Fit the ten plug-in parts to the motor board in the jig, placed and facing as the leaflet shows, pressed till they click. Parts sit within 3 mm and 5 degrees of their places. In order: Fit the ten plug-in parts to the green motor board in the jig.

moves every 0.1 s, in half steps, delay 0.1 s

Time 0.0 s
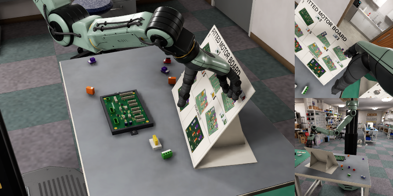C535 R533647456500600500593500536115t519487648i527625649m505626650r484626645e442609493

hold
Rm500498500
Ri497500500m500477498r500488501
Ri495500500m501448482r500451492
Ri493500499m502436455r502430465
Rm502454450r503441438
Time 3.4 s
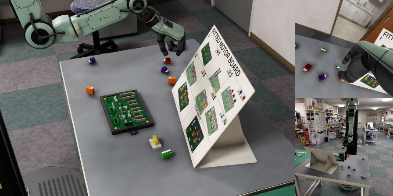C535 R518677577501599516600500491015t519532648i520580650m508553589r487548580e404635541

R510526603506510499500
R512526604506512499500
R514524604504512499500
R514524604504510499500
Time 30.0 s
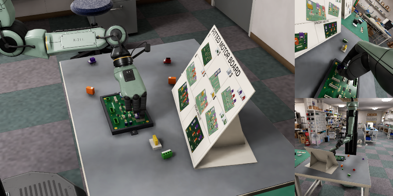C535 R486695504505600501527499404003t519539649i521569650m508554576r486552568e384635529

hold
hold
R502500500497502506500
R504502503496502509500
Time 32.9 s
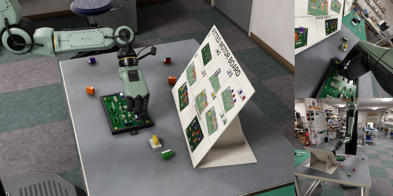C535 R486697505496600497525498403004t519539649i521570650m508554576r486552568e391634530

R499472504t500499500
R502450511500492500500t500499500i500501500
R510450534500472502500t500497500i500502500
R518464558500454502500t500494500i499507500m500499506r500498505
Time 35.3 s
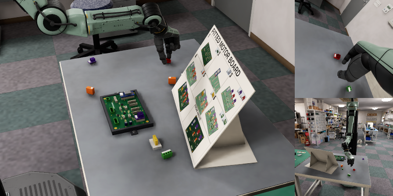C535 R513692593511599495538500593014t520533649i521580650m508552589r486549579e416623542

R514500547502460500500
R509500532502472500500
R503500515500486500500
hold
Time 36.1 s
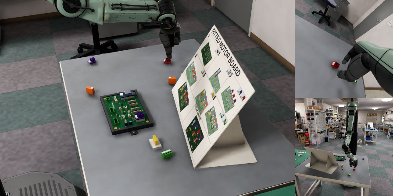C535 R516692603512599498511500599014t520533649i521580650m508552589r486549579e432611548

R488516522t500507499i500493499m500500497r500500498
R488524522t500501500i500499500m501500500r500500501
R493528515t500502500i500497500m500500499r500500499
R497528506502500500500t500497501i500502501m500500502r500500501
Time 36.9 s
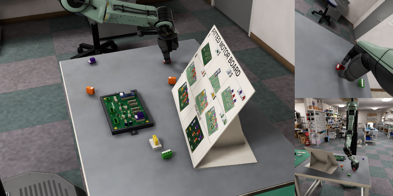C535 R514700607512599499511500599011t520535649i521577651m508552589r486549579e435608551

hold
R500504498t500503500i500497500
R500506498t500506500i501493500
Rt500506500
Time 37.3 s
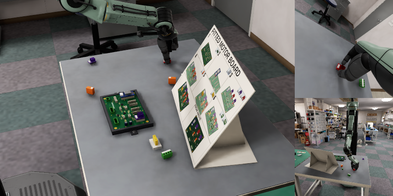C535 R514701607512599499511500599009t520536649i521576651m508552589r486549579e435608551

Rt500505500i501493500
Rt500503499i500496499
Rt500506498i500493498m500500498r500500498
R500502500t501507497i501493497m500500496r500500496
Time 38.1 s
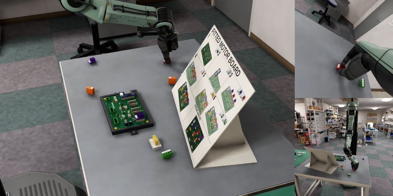C535 R514700607512599499511500599002t520540648i522571651m508552585r487549575e435608551

R500448500m500500496r500501497
R497432493m500500496r500501497
R489434470500496500500
R481446444500492500500m500500497r500501497
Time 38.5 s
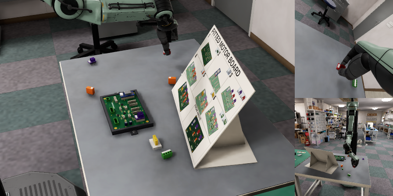C535 R514688606512599499511499599002t520540648i521571651m508553579r486550571e429613549

R474470418500490500500
R468492403502488502500m500501498r500501498
R466502396502486502500
R466502396500486502500
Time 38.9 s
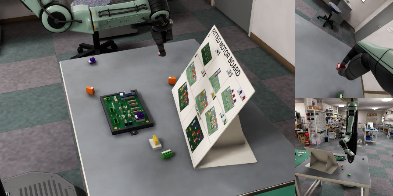C535 R507683588513599501503498600002t520540648i521571651m508553577r486551568e421621540

R466502396500488502500
R466502396500488502500
R466502396500486502500
R466502396500486502500
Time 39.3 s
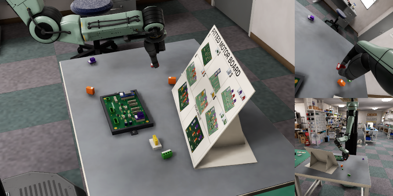C535 R499683565513599503493498600002t520540648i521571651m508554577r486551568e414625531

R466500394500486502500
R466502394500488502500
R466502396500488502500
R466502396500486502500
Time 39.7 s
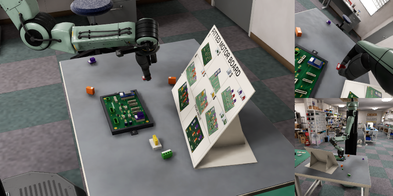C535 R491683543513599505484497599002t520540648i521571651m508554577r486551568e410627524

R467504399500486502500
R470510403500488502500
R477528425500490502500
R484546451
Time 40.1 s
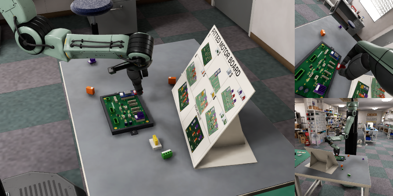C535 R484684522512599508474496597002t520540648i521571651m508554577r486551568e409627516

R492550476498496502500
R497540491498498502500
R500522500
R500506500
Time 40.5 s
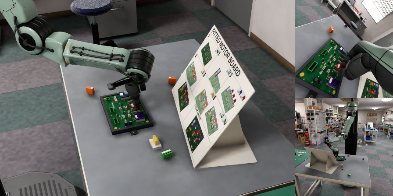C535 R482694517510599508472496596002t520540648i521571651m508554577r486551568e410626514

hold
hold
R500502498500502500500
R500504498502506500500
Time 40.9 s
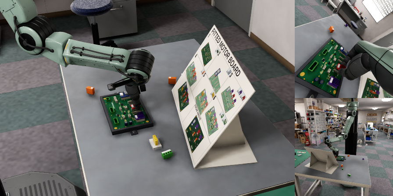C535 R482694517510599507472496596002t520540648i521571651m508554577r486551568e410626514

R500506498
R498508500
R500510500
R500514500
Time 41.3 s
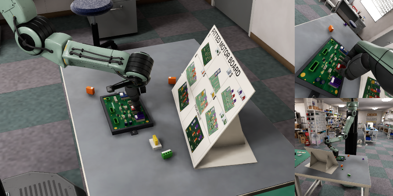C535 R482696517510599508475495597002t519541648i521571651m508554577r486551568e410626513

R498520500
R496526499
R496526501
hold
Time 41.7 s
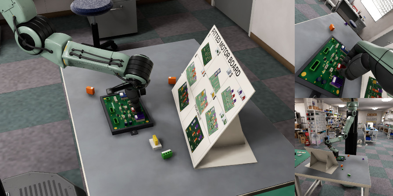C535 R482697516511599508475495597002t519541648i521571650m508554577r486551568e410626513

R498514502
R498510502
R500508500
hold
hold
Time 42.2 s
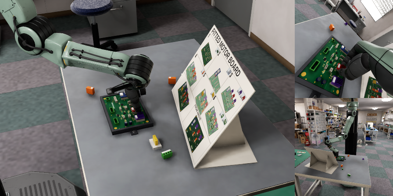C535 R482697516511599508475495597002t519541648i521571650m508554577r486551568e410626513

R498506502t501507499i501492498m500500499r500501499
R498502502t500502499i500497499m500500499r500501500
Rt500500499i500501500m500500501r500499500
R500498500t500500499m500500501r500499501
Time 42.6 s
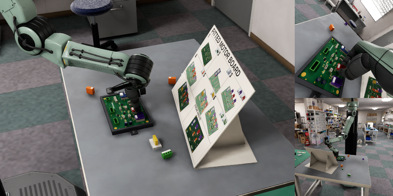C535 R482697517511599508475495597003t519540648i521571651m508554576r486552568e410626513

R497474504t500499500i500501500
R494452511500498500500i500501500
R481450537500496502500t500498500i499503500
R468464565498494502500t501494500i499508499m500501504r500499505
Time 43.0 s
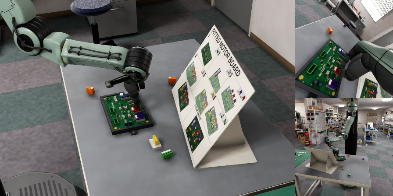C535 R481690518511599508474495596005t519538648i521572651m508554577r486551568e408627514

R459484584498492502500m500499508r500498507
R453500593499490504500m500499505r500498508
R453506595499490504500m500497506r500499506
R455506596499492504500m500499505r500500504
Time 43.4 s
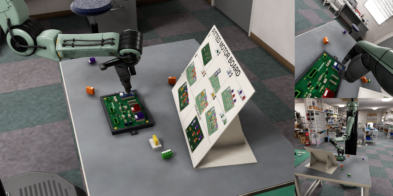C535 R472687537508599506468497595014t519533648i520580650m508553583r487548576e399631522

R453506595499492504500m500499504
R451506595499490504500m500501502r500500501
R453506595499490504500m500501502
R453506595500490502500
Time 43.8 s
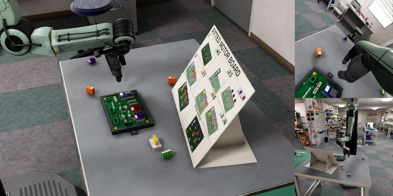C535 R462689558505600504461498592014t519533648i520580650m508552588r487548579e391634528

R453508595500492502500
R453506595499492504500
R453506595499490504500
R452506597500490502500
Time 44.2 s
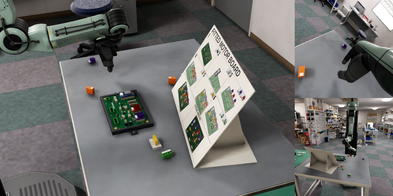C535 R452690578503600502455500589014t519533648i520580650m508552589r487548579e385635532

R452506597502492502500
R455506594502492502500
R458504586500492502500
R462504575500492502500
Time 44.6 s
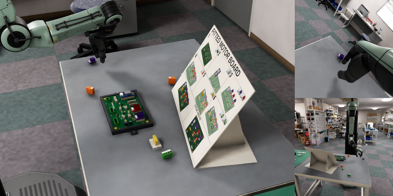C535 R442692599501600500449501586014t519533648i520580650m508552589r487548579e384635536

R471504558
R481502539502498502500
R491500519502498502500
R499500506
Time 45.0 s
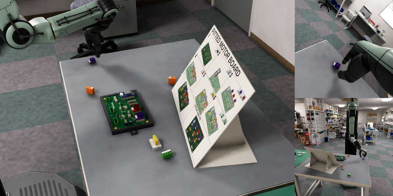C535 R436692610500600499446501584014t519533648i520580650m508552589r487548579e385634540

hold
hold
R487508506
R474518510500498500500t500499500
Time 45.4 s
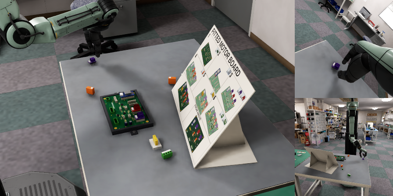C535 R436692611500600500446500584014t519533648i520580650m508552589r487548579e386634540

R476526508t500503500i500498500m500500499r500500499
R485530503t500500501i500501500m499500500r500500501
R493528503t500502501i500498501
R498524500t500502500i500497500r500501500
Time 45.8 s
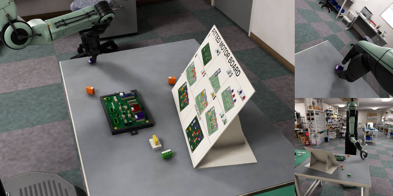C535 R432698612500600500445500584013t519533649i520580650m508552589r487548580e384634540

Rt500501500i499500500r500500499
R500504500t500501500i500498500r500499500
Rt500499500i500499500r500499500
Ri500499500
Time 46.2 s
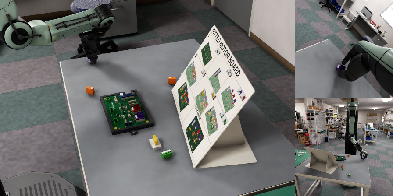C535 R432701612500600500445500584011t520535649i520578650m507552589r487548580e384634540

Rt500502500i500498500
R500502500t500505500i501495500
R500504500t500505500
Rt500505500i501494500
R500502500t500502500i500495500
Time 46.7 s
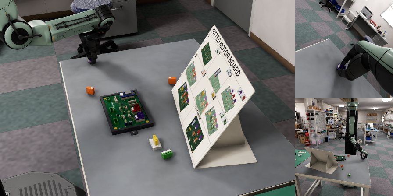C535 R432701612500600500445500584005t520538649i522573650m507552589r487548579e384634540

Rt500503499i500497499
Rt500506498i500495498m501500497r500501498
Rm501500496r500500496
Rt501508498i501493498
R500498500m500500496r500500496
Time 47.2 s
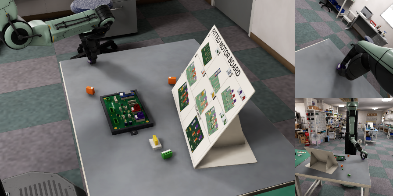C535 R432701612500600500445500584003t519540649i521572650m508553586r487548577e384634540

R500486500m500500496
R500470500t500508498i501493498m500500496r500501497
R500448498t500509498i501492498m500500496r500501497
R503432494
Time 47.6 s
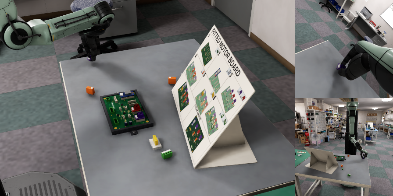C535 R432696612500600500445500584002t519540649i521571650m508553582r486549573e383634540

R517434473500502500500t501509498i501491498m500500496r500501497
R531446449500504500500
R543470426500508502500t502509497i502490497m500501497r500501497
R552490412500510502500
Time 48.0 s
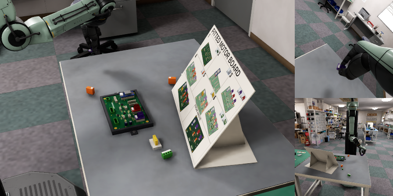C535 R436683604501600501447500585002t519541649i521571651m508553577r486550569e383635538

R556500404500510500500
R556502404500508500500
R554502404498508500500
R556502404498510500500
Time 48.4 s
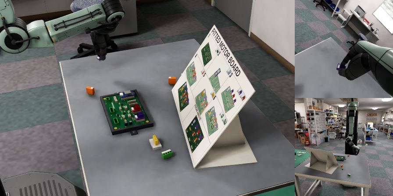C535 R448683584500600502453498589003t519540648i522571650m508554576r486551568e384635534

R556500404498510500500
R556500404498510500500
R556502404498510500500
R558500405498510498500
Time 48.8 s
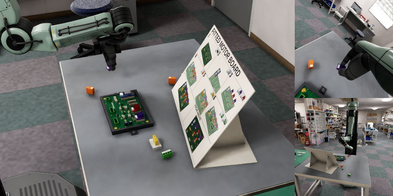C535 R460683563500600503460498592003t519540648i522571650m508554576r486551568e390634531

R556500404496510499500
R556500402496510499500
R556502404498510500500
R553508410498510500500
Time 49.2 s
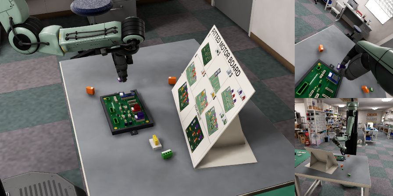C535 R471683542501600502468498595003t519540648i522571650m508554576r486551568e399631525

R541528430498506498500
R526548454498504498500
R514550478
R505540493
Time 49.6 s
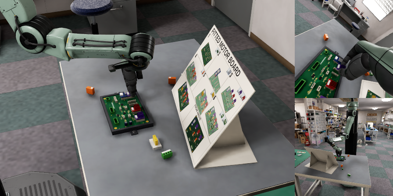C535 R479690529501600503472498596003t519540648i522571650m508554576r486551568e408628519

R500522498
hold
R500500500
hold
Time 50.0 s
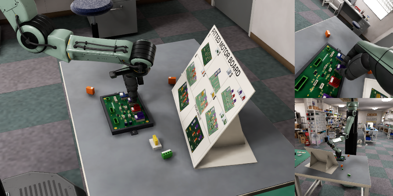C535 R479694528502600502472499596003t519540648i522571650m508554576r486551568e409627519

hold
R500500500502502502500
R500500500502506502500
R502500500504508503500t503510498i501491497r500501500
R500502500504508503500
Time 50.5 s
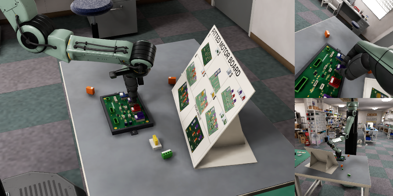C535 R479695528501600503474498597003t519540648i522571650m508554576r486551568e409627519

R500500498
hold
hold
hold
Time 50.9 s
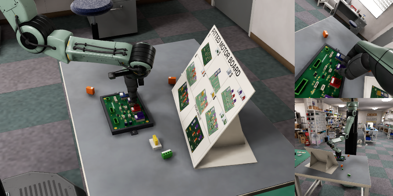C535 R479695528500600504477496597003t520540649i522571650m508554576r486552568e409627518

R500500502500498500500
R500500502498494500500
R500500500498490500500
R500500500498490500500
hold
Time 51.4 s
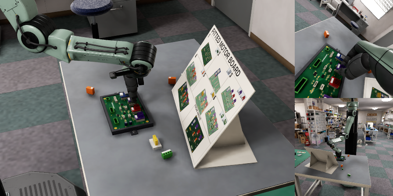C535 R479695528500600503473497596003t520540649i522571650m508554576r486552568e410627519

hold
hold
hold
R500504500
R500508500
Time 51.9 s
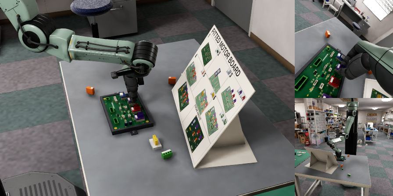C535 R479695528500600503471497596003t520540649i522571650m508554576r486552568e411626519

R500510500
R500514502
R498520502t500510497
R496526501
